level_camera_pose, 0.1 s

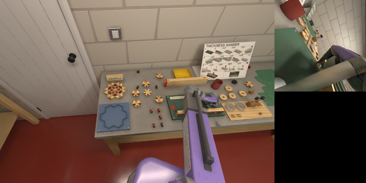R 541 785 457, 43 80 -42, 89 -44 8, 0, tips 14 35 121, 16 63 122, 7 31 74, -7 28 67, -17 30 58. Base. Camera 831, 0 80 60, 100 0 0
R635696364543580458589456508000t500500500i500500500m500500500r500500500l500500500 B500500500

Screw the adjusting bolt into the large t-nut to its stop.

R636696364521586454598481508000t500499500i501500500m500500502r500500502l500500501
